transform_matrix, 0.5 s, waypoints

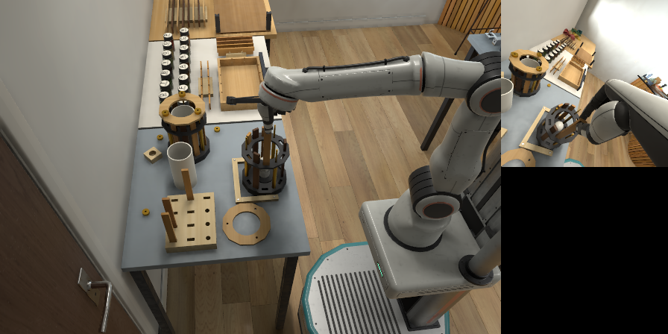R 471 -252 1163, -1 -5 -100, -15 -99 5, 0, tips 22 53 176, 23 78 178, 9 64 89, -15 61 79, -31 59 72. Base. Camera 618 544 1950, -8 -63 -77, -99 12 0
matrix: 0.988 -0.155 -0.011 0.471 -0.155 -0.987 -0.047 -0.252 -0.003 0.048 -0.999 1.163; gripper: 0.000; thumb: 0.022 0.053 0.176; index: 0.023 0.078 0.178; middle: 0.009 0.064 0.089; ring: -0.015 0.061 0.079; little: -0.031 0.059 0.072
base: 0.000 0.000 0.000

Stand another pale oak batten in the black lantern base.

matrix: 0.988 -0.155 -0.010 0.470 -0.155 -0.987 -0.038 -0.254 -0.004 0.039 -0.999 1.084; thumb: 0.023 0.064 0.173; index: 0.025 0.068 0.174; ring: -0.015 0.062 0.079; little: -0.030 0.058 0.073
